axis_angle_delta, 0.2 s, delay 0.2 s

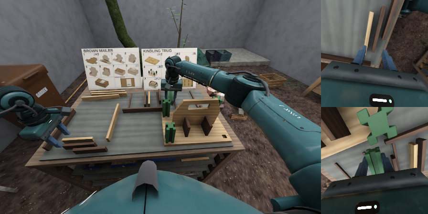R 600 -114 90, -1 0 -100, 17 99 0, 37. L 382 370 96, 0 -1 -100, -100 2 0, 46. Base. Head -6 43. Camera 112 -8 489, 73 -7 -68, -10 -100 0

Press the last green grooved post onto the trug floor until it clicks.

right position: 0.1 0.0 9.8; rotation: 0.26 -0.97 0.02 0.2; gripper: 2.7
left position: 0.0 0.0 0.0
base: 0.0 0.0 0.0
